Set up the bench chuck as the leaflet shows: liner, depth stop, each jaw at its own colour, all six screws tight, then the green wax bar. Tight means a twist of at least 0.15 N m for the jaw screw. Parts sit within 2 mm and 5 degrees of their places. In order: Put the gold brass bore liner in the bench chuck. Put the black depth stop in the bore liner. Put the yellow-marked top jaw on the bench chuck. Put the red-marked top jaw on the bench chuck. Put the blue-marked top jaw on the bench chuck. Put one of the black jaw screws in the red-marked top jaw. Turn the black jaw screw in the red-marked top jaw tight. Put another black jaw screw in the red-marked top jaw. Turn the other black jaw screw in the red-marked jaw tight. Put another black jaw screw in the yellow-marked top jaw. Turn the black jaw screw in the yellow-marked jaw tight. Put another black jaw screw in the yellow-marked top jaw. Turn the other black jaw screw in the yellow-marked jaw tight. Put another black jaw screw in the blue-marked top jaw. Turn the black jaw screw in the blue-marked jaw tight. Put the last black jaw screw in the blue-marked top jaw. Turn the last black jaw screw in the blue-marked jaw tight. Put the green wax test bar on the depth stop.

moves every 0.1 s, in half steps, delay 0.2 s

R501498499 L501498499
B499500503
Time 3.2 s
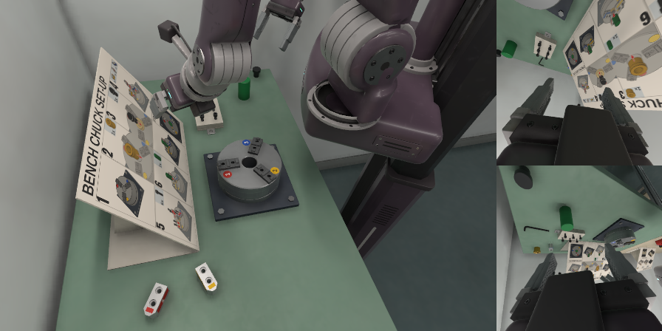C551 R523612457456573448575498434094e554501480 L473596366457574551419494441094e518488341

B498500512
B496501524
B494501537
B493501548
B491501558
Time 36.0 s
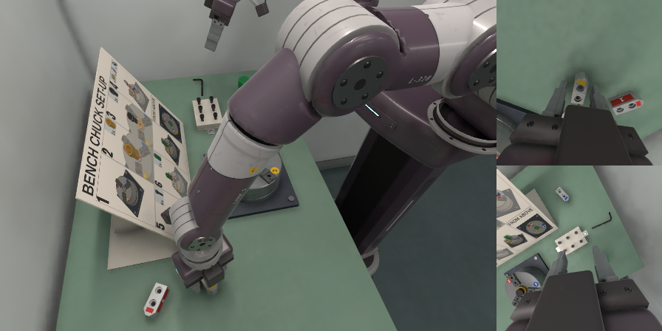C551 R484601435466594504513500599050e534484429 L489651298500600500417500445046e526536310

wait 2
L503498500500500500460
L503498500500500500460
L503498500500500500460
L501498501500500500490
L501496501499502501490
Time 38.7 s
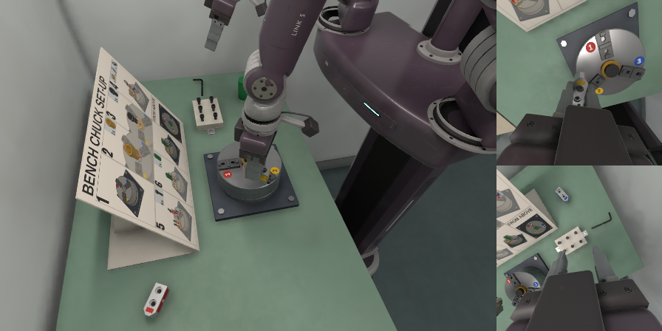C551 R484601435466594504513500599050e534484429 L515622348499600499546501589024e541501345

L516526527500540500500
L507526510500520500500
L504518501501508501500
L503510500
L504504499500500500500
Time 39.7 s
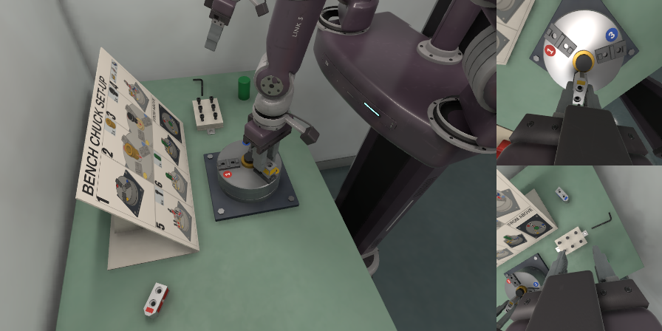C551 R484601435466594504513500599050e534484429 L519629355500600500572500569024e538505350

hold
L504500499
L506504494500502500500
L507506493
L504508496
L506512497
L501498499
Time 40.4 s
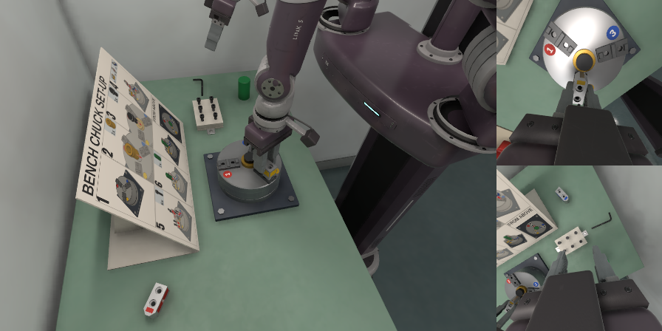C551 R484601435466594504513500599050e534484429 L519629354500600500573500568024e538506350

L503498497
hold
hold
hold
hold
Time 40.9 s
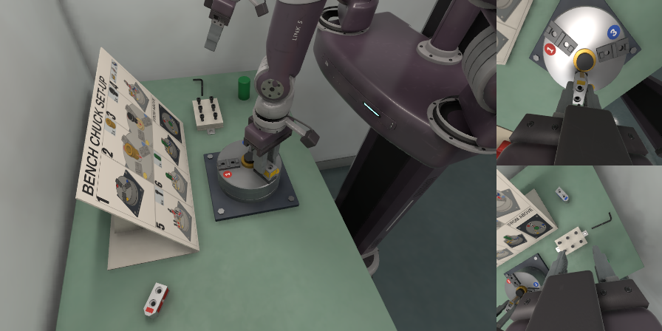C551 R484601435466594504513500599050e534484429 L519630354500600500573500568024e538506350

hold
L504500499
L504502499
L504506499
L503508500
L503506500
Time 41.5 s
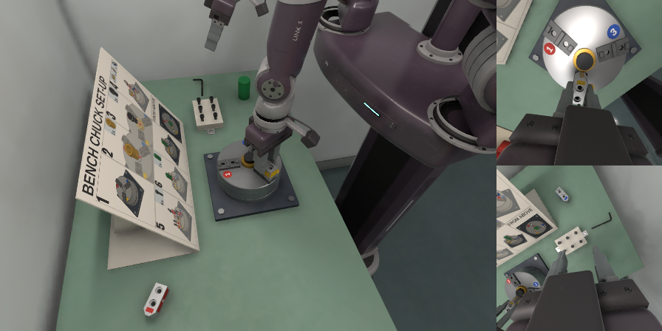C551 R484601435466594504513500599050e534484429 L519630354500600500573500568024e538506350

hold
hold
L501498499
hold
hold
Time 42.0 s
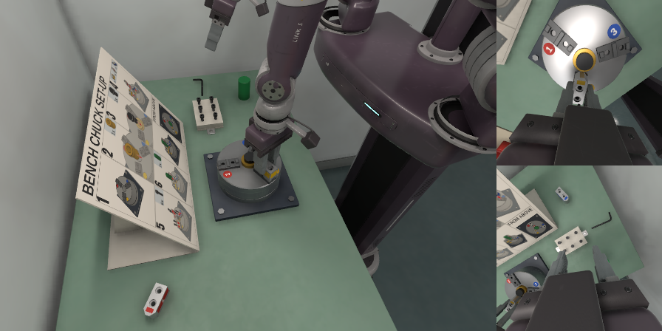C551 R484601435466594504513500599050e534484429 L519630354500600500573500568024e538506350

hold
L503500500500500500515
L503500500500500500512
hold
L501498499
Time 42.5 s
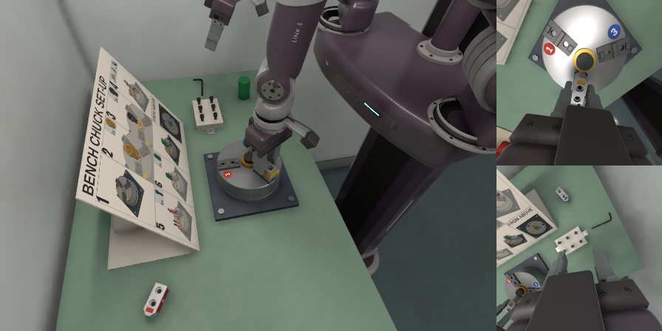C551 R484601435466594504513500599050e534484429 L519630354500600500573500568039e538506350

L501496499
L503490500
L504482499
L504466499
L504454499
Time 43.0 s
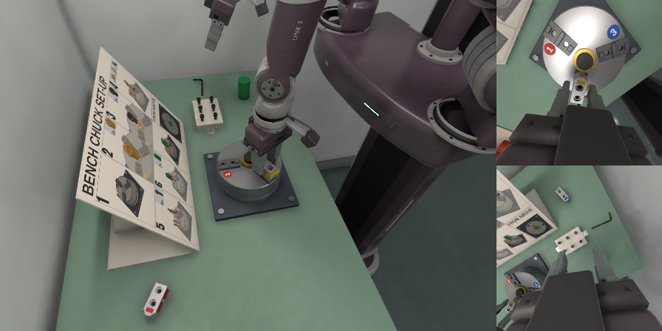C551 R484601435466594504513500599050e534484429 L519629354500600500573500568036e539505350

L503458500
L503472500
L501484499
L501494499
hold
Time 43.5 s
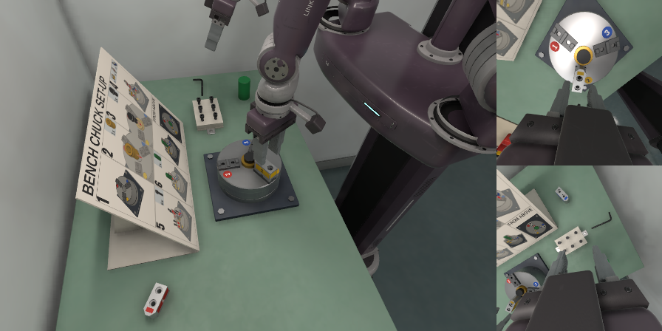C551 R484601435466594504513500599050e534484429 L519620354500600500573500568036e544498348

hold
B503500500
B514498500
B528496500
B535495500
B533496500
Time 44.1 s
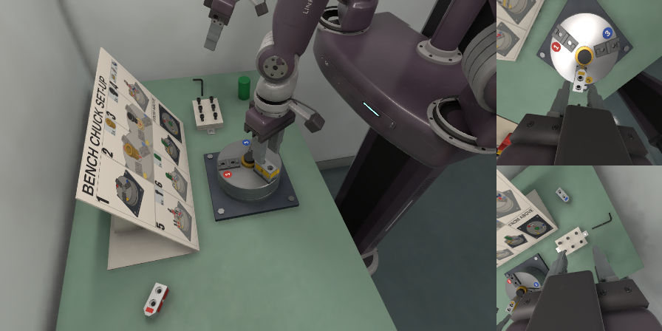C551 R483601435466594504513500599050e532484428 L518620354500600499573501568036e542498348

B520498500
hold
hold
hold
hold
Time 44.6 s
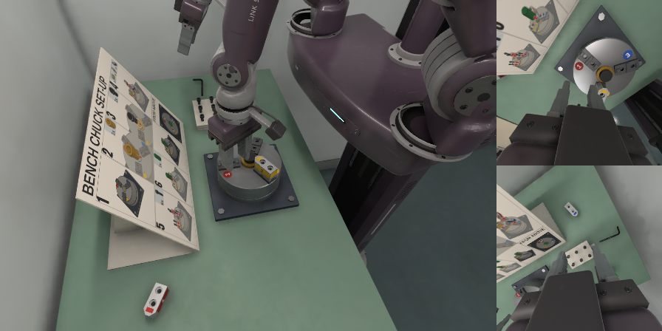C551 R468601431466594505513500599050e521484425 L504620350501600500573500568036e530498345

hold
hold
hold
hold
L506494500500500500510
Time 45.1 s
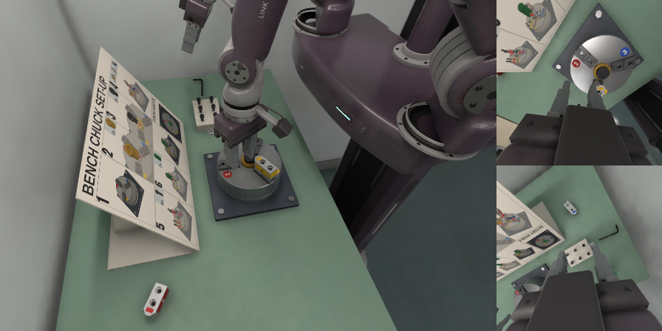C551 R469601431466594504513500599050e520484425 L504620350500600500573500568036e530498345

L501484499500504500500
L500468497500508500500
L501444493500514500500
L503426486500520500500
L500416466500520500500
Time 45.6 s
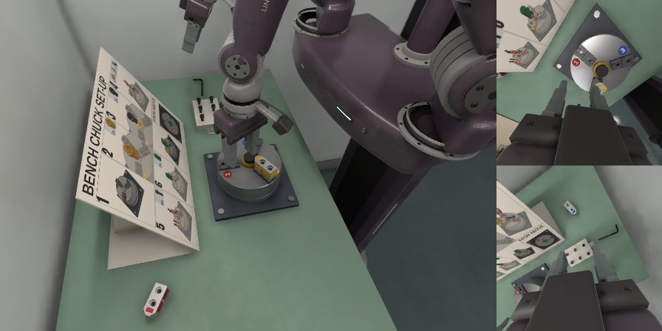C551 R469601431466594504513500599050e520484425 L505617350500600500575500566046e532496344

L497420441500516500500
L491456415499512499500
L482496398499512499500
L468518393499516499500
L454522396497522500500
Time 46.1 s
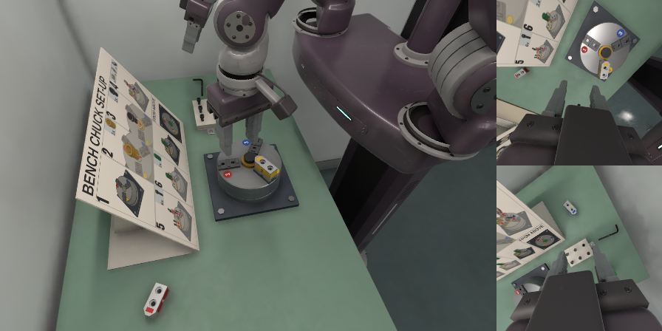C551 R470601431466594504513500599050e520484425 L504599339500600500584500554046e544485336

L444518403497528500500
L438516406499534501500
L433516412499538501500
L428520413497540503500
L430532417497540503500
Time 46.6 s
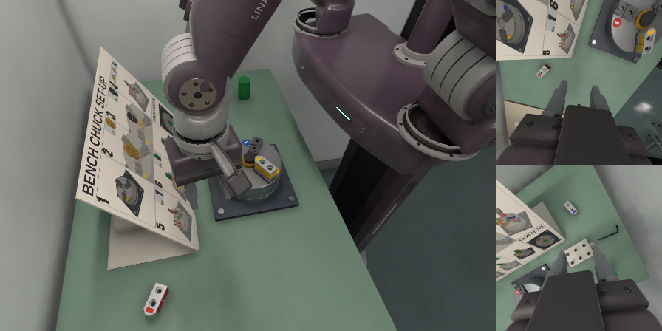C551 R469601431466594504513500599050e520484425 L491604313501600501594499534046e534493322

L436546423497538500500
L444564434497536500500
L453580445497534503500
L469588464499532504500
L481590476499528504500
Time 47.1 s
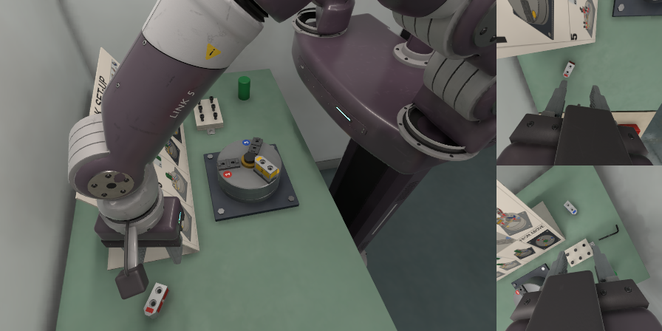C551 R469601431466594504513500599050e520484425 L471616291501600501600499495046e519516308

L491580489497524503500
L497566494499518501500
L500550500499510501500
L501534501
L501516501
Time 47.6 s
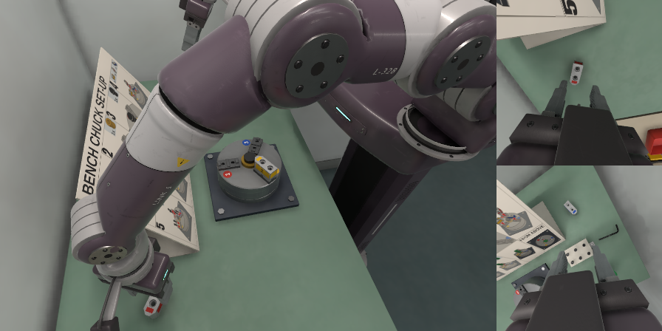C551 R469601431466594504513500599050e520484425 L467637286501600500597500474046e513532304

L503504500
hold
hold
hold
L499506501500502500500
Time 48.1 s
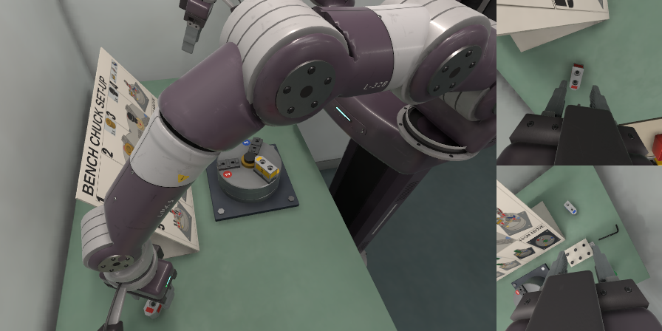C551 R469601431466594504513500599050e520484425 L467640286500600500596500473046e513534304

L497516503
L497528503500502500500
L494534503
L497534503501502501500
L500530503
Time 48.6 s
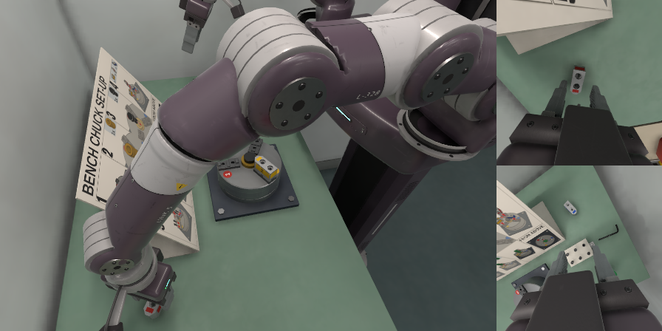C551 R469601431466594504513500599050e520484425 L466645287500600500596500472046e512537304

L503522500
L503514500
hold
hold
hold
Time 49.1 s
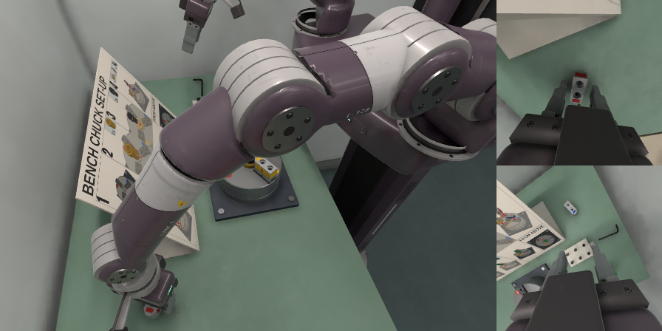C551 R469601431466594504513500599050e520484425 L466652287500600500596500471046e511544304

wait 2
L501498501500500500460
L501498501500500500460
L501498499500500500469
hold
L503492500500498500500
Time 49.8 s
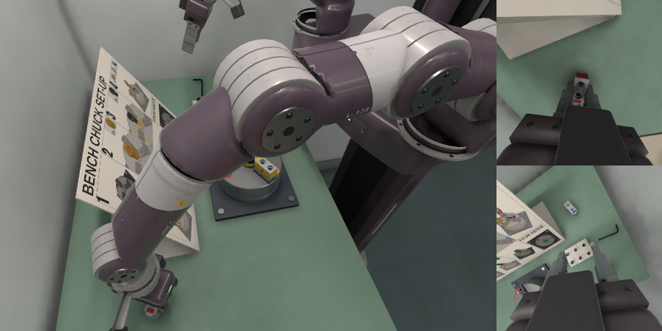C551 R469601431466594504513500599050e520484425 L466651287500600500596500471024e511544304

L501478501499496501500
L501458501499486501500
L503436500500472500500
L504416504501458499500
L507404513501448499500
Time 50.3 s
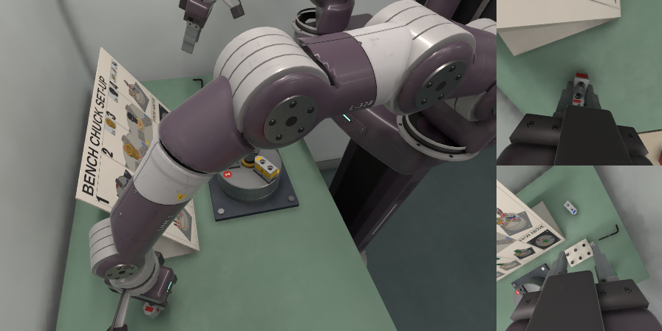C551 R469601431466594504513500599050e520484425 L466647287499600500597501476024e512540304

L513398527500440500500
L522404544501436499500
L530422563501434499500
L537440579501428499500
L543460590503426500500
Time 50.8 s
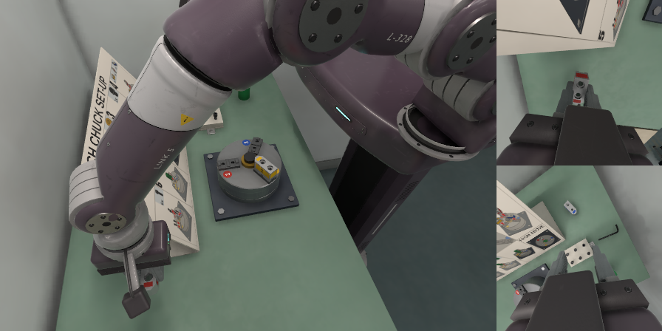C551 R469601431466594504513500599050e520484425 L469621294499600500595501530024e518515311

L545478597503424500500
L545490600503422500500
L546496601503424500500
L546498599503428500500
L548500600504434499500
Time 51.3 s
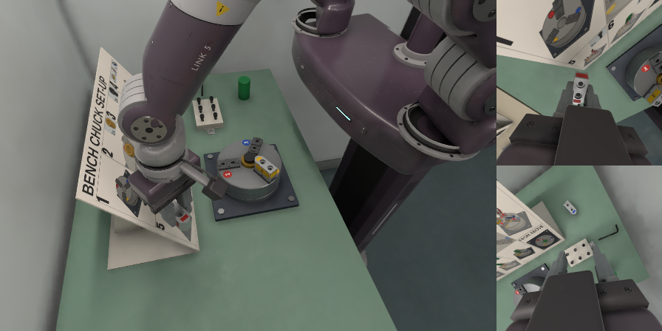C551 R469601431466594504513500599050e520484425 L479614316499600499559501580024e523504323

L548500600504440499500
L548502600503448500500
L546510596501458499500
L543516593501466499500
L537526579503472500500
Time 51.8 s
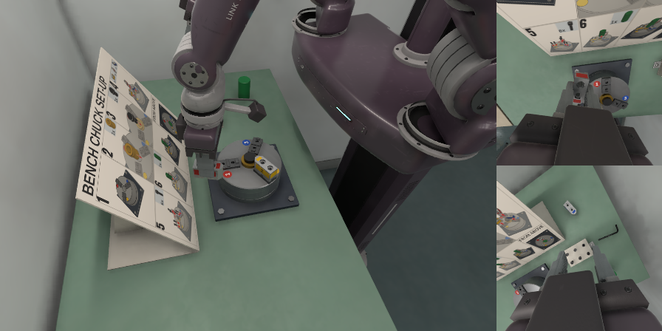C551 R469601432466594504513500599050e520484425 L492615344499600499502501600024e529499342

Re500498500 L529538559503476500500e486520543
L519540535503482500500e480524528
L510534515503488500500e483522514
L504524504e487518507
L503514500500498500500e492512503
